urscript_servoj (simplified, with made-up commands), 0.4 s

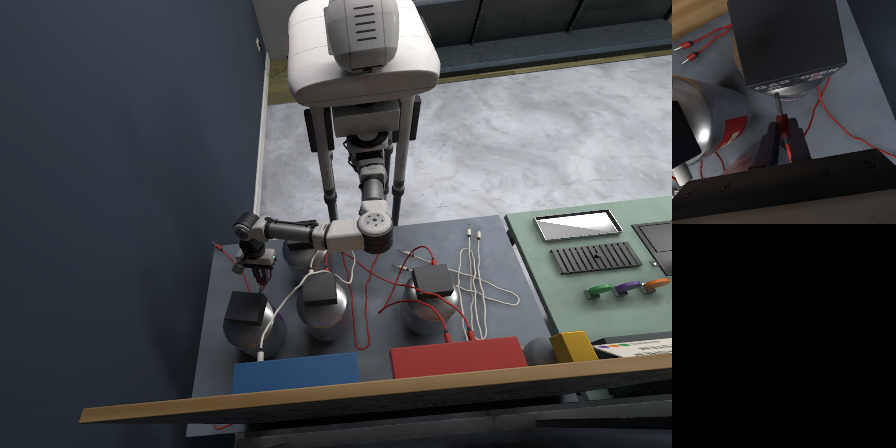R joints -2 103 91 111 -83 -87 -98, 581 -391 965, 32 -7 -95, -20 -98 1, 15. Torso joints 639. Base. Camera 1007 -96 1910, -54 -3 -84, 8 99 -9
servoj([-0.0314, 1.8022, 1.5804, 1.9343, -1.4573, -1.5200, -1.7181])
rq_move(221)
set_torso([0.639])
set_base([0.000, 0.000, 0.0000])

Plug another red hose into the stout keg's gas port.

servoj([-0.0300, 1.7962, 1.5828, 1.9063, -1.4527, -1.5169, -1.6925])
rq_move(255)
set_base([0.000, 0.000, -0.0001])
